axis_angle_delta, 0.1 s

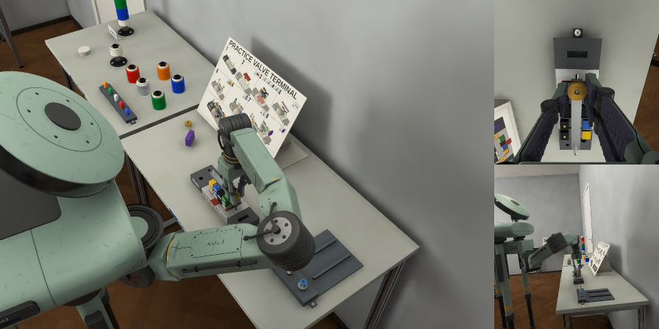R 545 146 101, 0 0 -100, -99 -14 0, 23. Base. Camera 152 -645 1115, 33 62 -71, 88 -47 1

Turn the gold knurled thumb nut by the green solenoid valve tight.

position: 0.0 0.0 0.1; rotation: 0.00 0.00 1.00 24.0; gripper: 3.8
base: 0.0 0.0 0.0
